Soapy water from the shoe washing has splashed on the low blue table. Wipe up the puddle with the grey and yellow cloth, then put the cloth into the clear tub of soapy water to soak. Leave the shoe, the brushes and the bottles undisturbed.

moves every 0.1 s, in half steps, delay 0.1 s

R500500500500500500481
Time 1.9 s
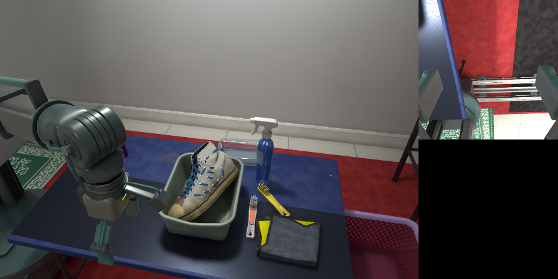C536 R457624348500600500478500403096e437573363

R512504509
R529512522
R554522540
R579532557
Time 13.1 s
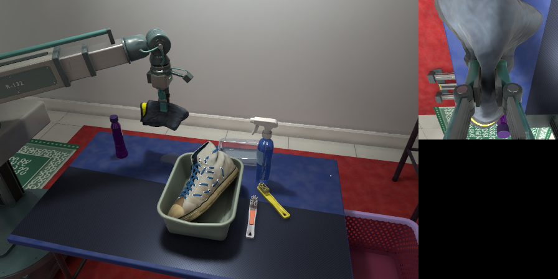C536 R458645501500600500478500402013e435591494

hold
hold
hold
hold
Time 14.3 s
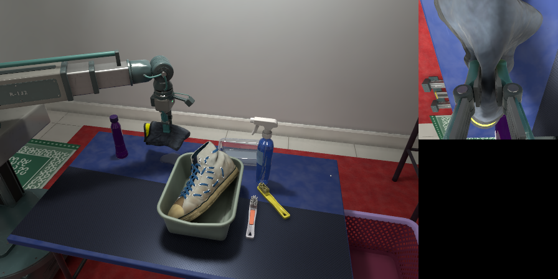C536 R458673501500600500478500402013e435615494

R500614500
R500594500
R499574496
R497558497
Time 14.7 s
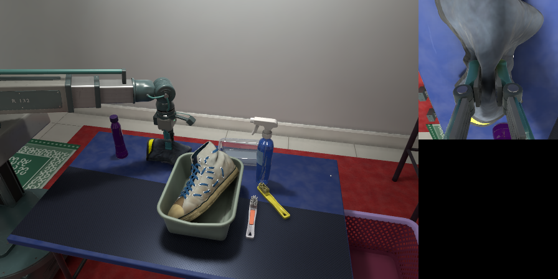C536 R458688501500600500478500402013e435626494

R488538508
R484520527
R500510542
R523506549
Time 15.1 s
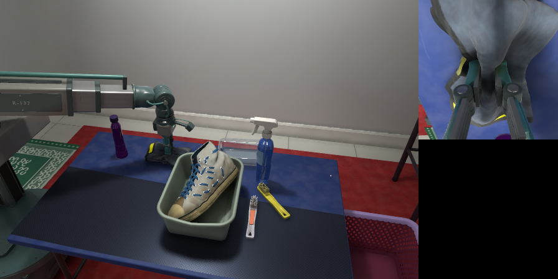C536 R457694502500600499478500403012e434632495

R544504523
R551504489
R536504451
R514504430
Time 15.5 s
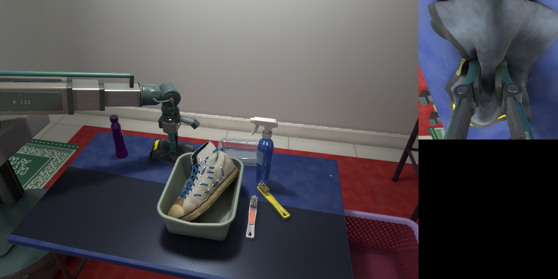C536 R463694504500600500478500402013e440632497

R482504426
R458504434
R441500465
R434500500
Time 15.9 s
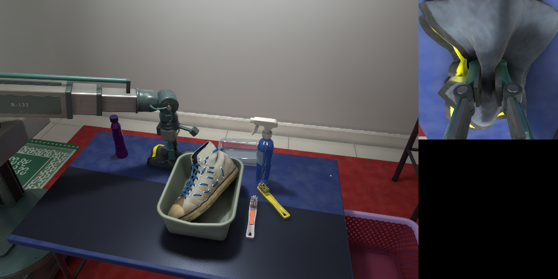C536 R460694494500600500478500403012e438633489

R448500539
R470500566
R500502578
R525502578
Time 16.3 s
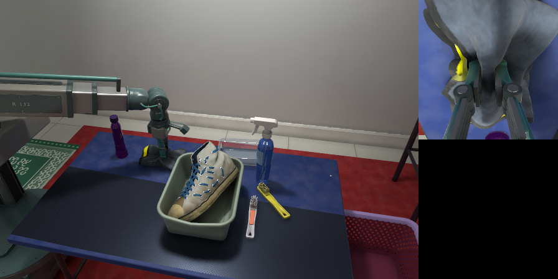C536 R453694500500600499478500402012e429632491

R550502557
R565502528
R561502487
R547502452
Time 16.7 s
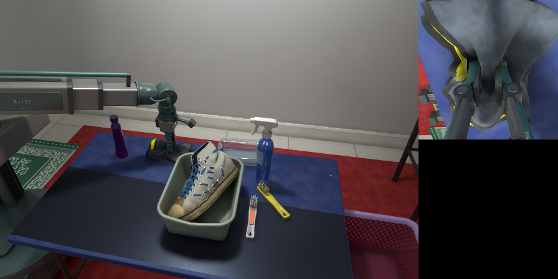C536 R460694508500600500478500402012e435632500

R521500427
R497500418
R468502426
R447502446
